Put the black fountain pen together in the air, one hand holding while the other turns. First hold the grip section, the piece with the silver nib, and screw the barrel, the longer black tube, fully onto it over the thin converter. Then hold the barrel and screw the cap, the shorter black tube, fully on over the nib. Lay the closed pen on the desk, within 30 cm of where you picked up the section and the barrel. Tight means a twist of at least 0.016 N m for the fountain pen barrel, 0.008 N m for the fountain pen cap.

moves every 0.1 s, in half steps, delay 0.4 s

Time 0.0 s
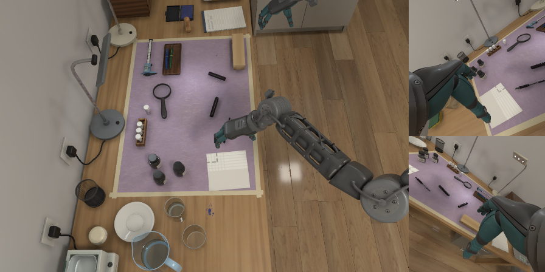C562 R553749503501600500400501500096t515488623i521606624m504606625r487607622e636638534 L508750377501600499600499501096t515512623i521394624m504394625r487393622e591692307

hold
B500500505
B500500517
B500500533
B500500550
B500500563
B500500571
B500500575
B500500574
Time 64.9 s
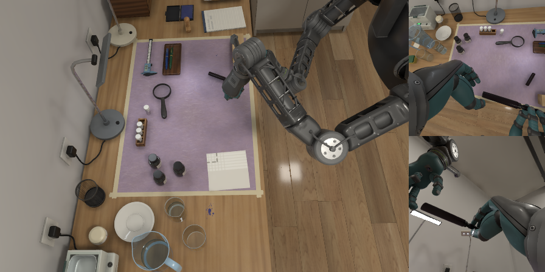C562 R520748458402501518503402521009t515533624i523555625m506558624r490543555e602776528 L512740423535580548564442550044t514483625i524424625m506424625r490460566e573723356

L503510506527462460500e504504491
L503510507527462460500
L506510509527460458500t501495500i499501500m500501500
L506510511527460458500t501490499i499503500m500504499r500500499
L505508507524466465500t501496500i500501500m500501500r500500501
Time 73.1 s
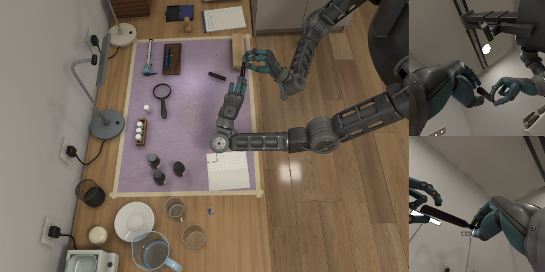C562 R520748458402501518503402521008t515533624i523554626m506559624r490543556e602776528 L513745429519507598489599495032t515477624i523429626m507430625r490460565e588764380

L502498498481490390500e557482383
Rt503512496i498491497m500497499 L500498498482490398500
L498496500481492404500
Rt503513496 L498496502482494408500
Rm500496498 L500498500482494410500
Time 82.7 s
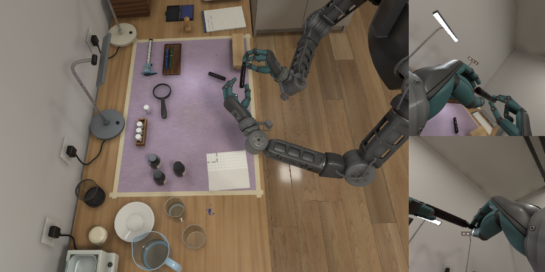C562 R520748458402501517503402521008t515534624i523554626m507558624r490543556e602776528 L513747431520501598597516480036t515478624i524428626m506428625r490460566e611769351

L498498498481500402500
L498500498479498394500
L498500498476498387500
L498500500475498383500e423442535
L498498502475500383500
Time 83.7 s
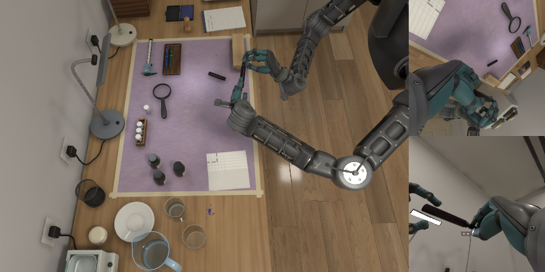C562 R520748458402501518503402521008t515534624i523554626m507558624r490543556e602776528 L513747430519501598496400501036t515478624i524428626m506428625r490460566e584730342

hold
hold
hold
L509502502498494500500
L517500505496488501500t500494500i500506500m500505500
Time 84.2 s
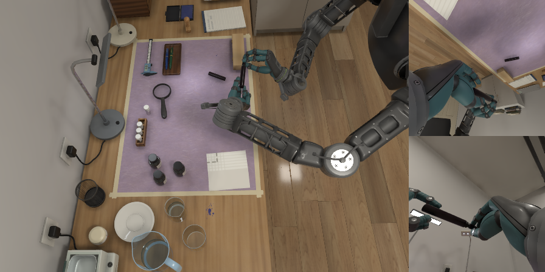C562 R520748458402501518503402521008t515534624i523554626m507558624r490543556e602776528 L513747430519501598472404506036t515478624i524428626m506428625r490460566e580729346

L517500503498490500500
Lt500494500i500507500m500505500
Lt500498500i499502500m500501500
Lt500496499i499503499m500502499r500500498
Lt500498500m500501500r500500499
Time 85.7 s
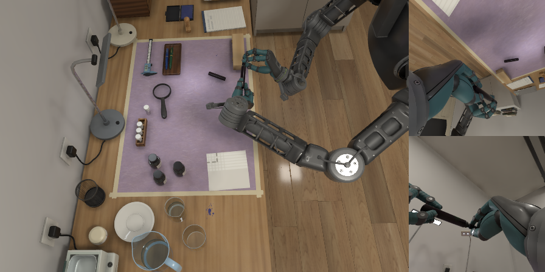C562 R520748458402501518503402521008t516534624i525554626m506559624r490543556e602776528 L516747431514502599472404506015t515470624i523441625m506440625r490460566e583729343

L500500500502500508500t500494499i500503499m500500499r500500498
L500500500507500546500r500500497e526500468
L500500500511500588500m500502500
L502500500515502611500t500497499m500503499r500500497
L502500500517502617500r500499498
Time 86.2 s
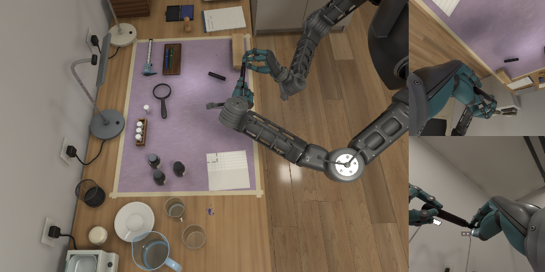C562 R520748458402501518503402521008t516534624i525555626m506559624r490543556e602776528 L515747431514502599474404505014t515470624i523439625m507443625r490460565e583730343

L500500500517502619500
L502498500517502617500r500499499
L502500500515502607500e557554491
Rt503513496i497490496 L500500500512500595500
L498500502513500587500e545596540
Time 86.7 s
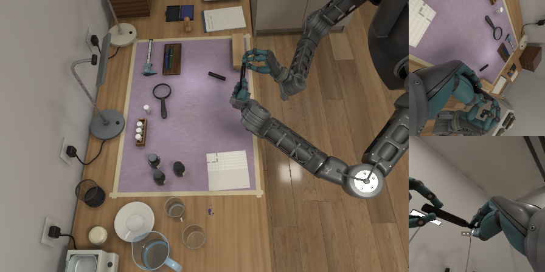C562 R520748458402501518503402521008t516534624i525555626m506559624r490543556e602776528 L515747431514502599558419493012t516469624i524441625m507443625r490459561e599736330

L500502500512502585500
L500504500512502583500
L500502498512502585500
L498502498514500591500
L500502500514502595500
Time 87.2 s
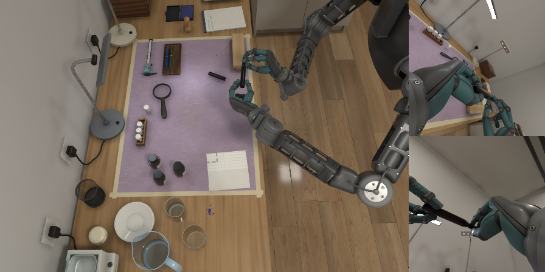C562 R520748458402501518503402521008t516534624i525554626m506559624r490543556e602776528 L516747431514503599599490486012t516469624i524441625m507443625r490458561e611756336

L500502502514502603500
L498500502514502613500e439508608
L498500502515502619500
L498498500515502619500
L500498502515504619500
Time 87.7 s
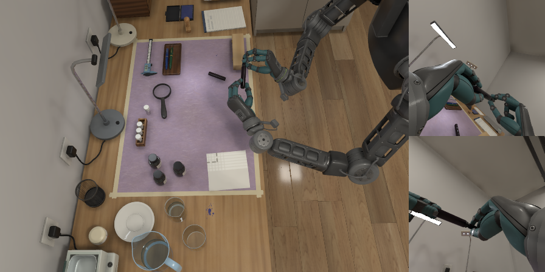C562 R520748458402501518503402521008t516534624i525554626m506559624r490543556e602776528 L516747431514502599569572489012t516469624i524440625m507443625r490458561e613777368

L500498502514504611500t499498500m500501500e396420522
L500498500508502574500t500499500
Lt500501500i500499500m500499500
Lt500503500i500496500m500497500
L502502502498502500500t500504500i500495500m500496500
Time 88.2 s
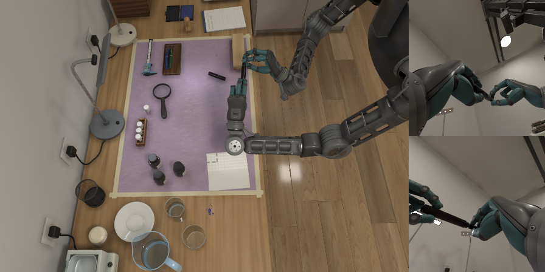C562 R520748458402501518503402521008t516534624i525554626m506559624r490543556e602776528 L516747432513501599485599501012t516469624i524440625m507443625r490458561e590767384

Lt500503500
Lt500501500m500497500
Lm500495500r500501503
L500500500498500492500t500504500i500495500m500491500r500501504
L498500498493498454500t500505500i500493500m500491500r500501504
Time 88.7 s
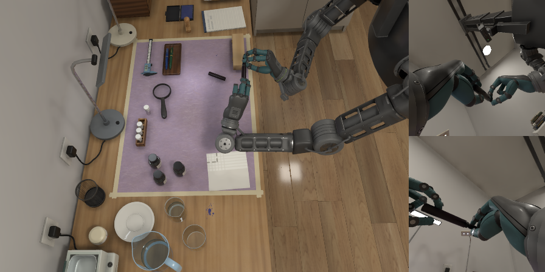C562 R520748458402501518503402521008t516534624i525554626m506559624r490543556e602776528 L516747431514501599471596503020t516473624i524436625m507439625r490458561e586763383

L497500496487496413500e579564468
L503502495484496387500t500503500r500500502
L504500497485498381500r500500501
L500498498485496381500e595534422
L498498498485496383500
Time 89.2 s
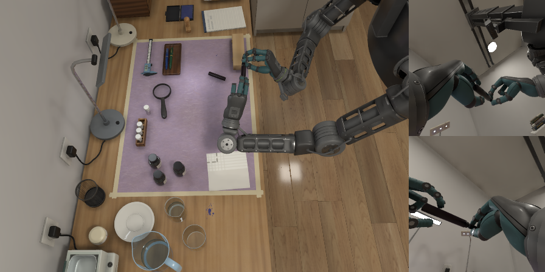C562 R520748458402501518503402521008t516534624i525554626m506559624r490543556e602776528 L515747431513503599500600497033t515477624i524429625m507429625r490460565e593769381

L502500498487496390500e552476378
Rt503514496i496490496 L502500498489496400500
L500498500488496407500
L498496502487498413500
L500498500488498415500
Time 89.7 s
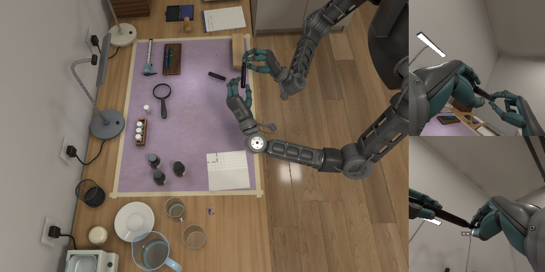C562 R520748458402501517503402521008t516534624i525554626m506559624r490543556e602776528 L516747431514502599584553487035t515478624i524428625m507428625r490460566e614775360

L500500498489498414500
L500498498489498412500e456378441
L498500500489498411500
L498500500487498401500
L500502500485498389500
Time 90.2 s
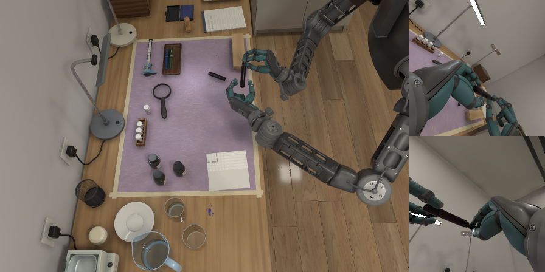C562 R520748458402501518503402521008t515534624i523554626m506558624r490543556e602776528 L516747431514502599597478487035t515478624i524428625m507428625r490460566e609749332

L498500500481496383500
L498500500481496381500
L498500502483498381500e424468558
L500500502485498389500
L500498502490500427500
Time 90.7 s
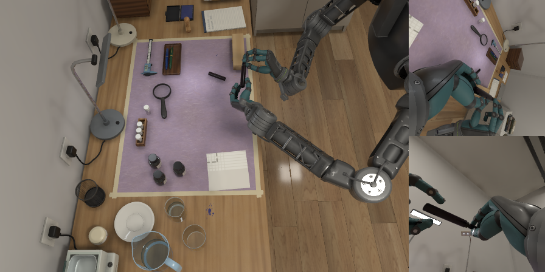C562 R520748458402501518503402521008t515534624i523554626m506558624r490543556e602776528 L515747431513502599535406497035t515478624i524428625m507428625r490460566e596731330

hold
hold
hold
L500500502500500500500
hold
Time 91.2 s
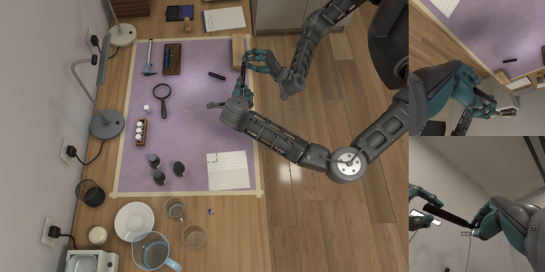C562 R520748458402501518503402521008t515534624i523554626m506558624r490543556e602776528 L515747431513502599472404506035t515478624i524428625m507428625r490460566e582726342

hold
L506502501500498500500t500495500i500503500m500505500
L511502502500494500500
L510502500m500505500
Lt500496500i500503500m500505500
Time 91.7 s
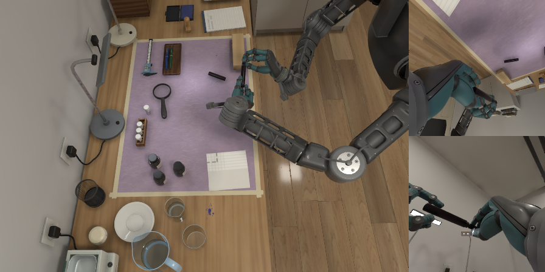C562 R520748458402501518503402521008t515534624i523554626m506558624r490543556e602776528 L516747431513502599472404506035t515478624i524428625m507428625r490460566e582726342

Lm500505500
Lt500497500i500503500m500505500
Lt499496500i500503501m500505500
Li500503501m500505500
Lt500496500i500504500m500505500
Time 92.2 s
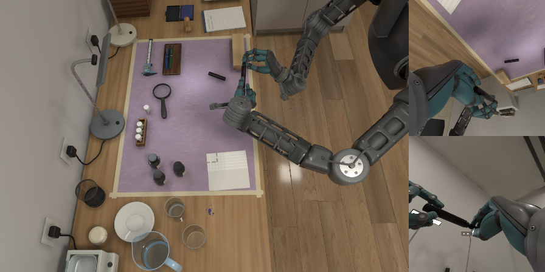C562 R520748458402501518503402521008t515534624i523554626m506558624r490543556e602776528 L517747431511502599472404505023t516472624i524433625m507436625r490460566e584726340

Lt500496500i500506500m500505500
Lt500501500i500506500m500505500
Li500505500m499500500
Lt500496499i500501499m499502499
Lt501492498i500500499r500500498
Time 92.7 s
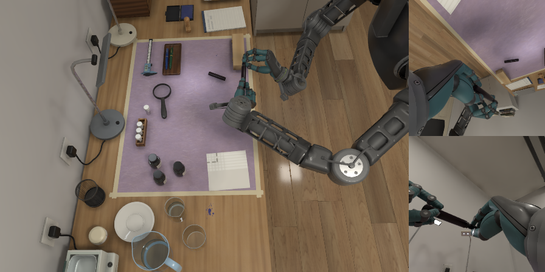C562 R520748458402501518503402521008t515534624i523554626m506558624r490543556e602776528 L517747431511502599472404505013t515468624i524438625m507443626r490460566e584726340

L494502501500506498500m500502499r500500497
L488502502500510498500
L484500503500512500500i499503499m500502499r500500497
L486498503502512508500t500496499r500499498
L492500500509510545500r500499498
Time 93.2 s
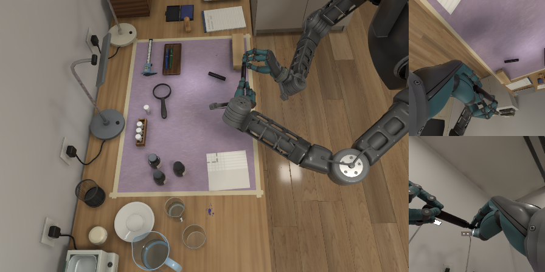C562 R520748458402501518503402521008t515534624i523554626m506558624r490543556e602776528 L517747431512503599471404506011t515468624i524439625m506445625r490460564e583726340

L496500499517506586500e547518450
L502500498522502612500
L502500498524502615500
L502500500525502617500e574542453
L500498500524502615500
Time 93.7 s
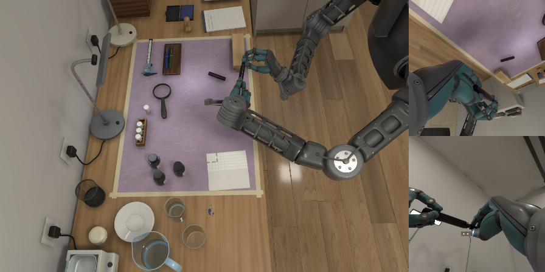C562 R520748458402501518503402521008t515534624i523554626m506559624r490543556e602776528 L514748432520502598500400502011t515468624i524439625m506445625r490459561e584728340

L502498500523502608500
L500500500521502596500
L500500502520502590500
L498500502520502590500
L500502500520502590500e540632602
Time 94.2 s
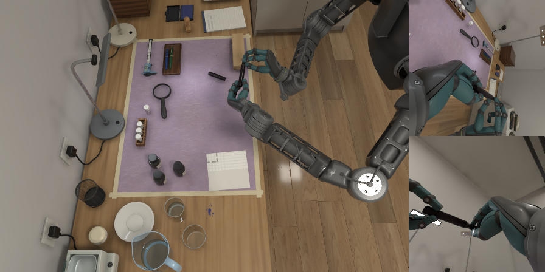C562 R520748458402501518503402521008t515534624i523554626m506558624r490543556e602776528 L515747432521503598583446484011t515468624i524439625m506445625r490459561e601739330

L500504498520500592500
L500504498520502594500
L500502500521502600500
L498500500521504608500
L500500502522504614500e429492597
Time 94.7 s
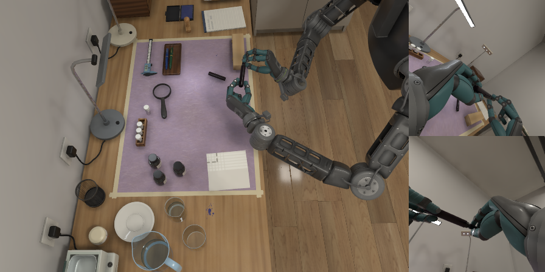C562 R520748458402501518503402521008t515533624i523554626m506558624r490543556e602776528 L515748432520503598593531480011t515468624i524439625m506445625r490459561e611768349

L500498502523504618500e408462571
L500500500523504618500
L498500500523504618500
L500498502519504598500t500497500i500501500m500501500
L500496500509502555500t500499500i500501500m500501500
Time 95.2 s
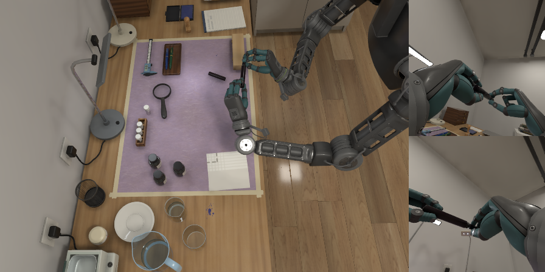C562 R520748458402501518503402521008t515533624i523554626m506558624r490543556e602776528 L515748432520503598536593490011t515468624i524439625m506445625r490459561e599772376

L502500498501502518500t500502500i500498500m500498500
Lt500504500i500496500m500495500
Lt500506500i500494500m500488500r500500501
L498498500498500500500t500504500i500495500r500501503
Lt500501500i500498500r500501504
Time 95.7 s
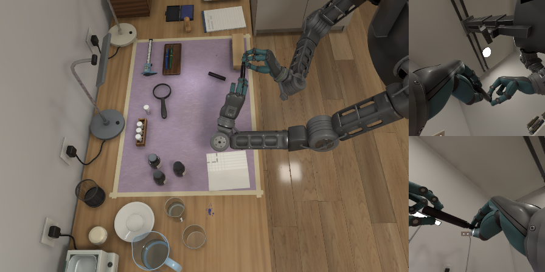C562 R520748458402501518503402521008t515534624i523554626m506558624r490543556e602776528 L515748432520502598473596504013t515469624i524438626m506444625r490459561e582759385

Lm500498500
L500500500496500480500t500505500i500495500m500495500r500500502
L498500500486498438500i500495500m500495500e558556472
L500502498479496400500r500500501
L503504495477496384500
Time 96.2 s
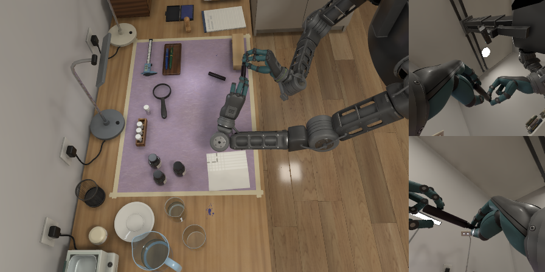C562 R520748458402501518503402521008t515534624i523554626m506558624r490543556e602776528 L515748432520502598472596503025t515473624i524433626m506433625r490460564e582758384

L501500496477494382500e602556427
L498498498477494382500
L500498498478494386500e568498387
L502500498481496392500
L500498500480496398500
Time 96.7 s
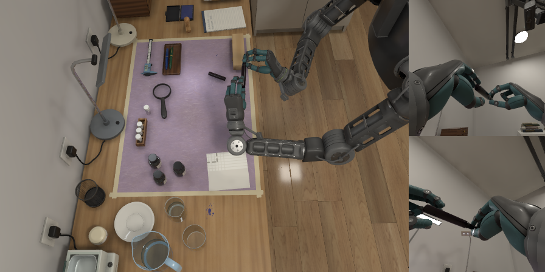C562 R520748458402501518503402521008t515534624i523554626m506558624r490543556e602776528 L515748432520504598547587487035t515478624i524428626m506428625r490460566e601773374

L498496500481496404500e491402371
L498496500482496408500
L500500498482496408500
L500500500482498408500
L500500498482498406500
